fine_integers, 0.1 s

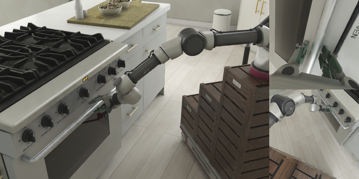R 38 -944 691, -59 -65 -48, -32 -36 88, 44. Camera 1431 -1102 1556, -84 23 -49, 27 96 -2
3820,-94426,69093,19659,-7551,-4462,4393

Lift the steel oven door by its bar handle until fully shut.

5786,-92264,70312,19662,-7562,-4480,4391
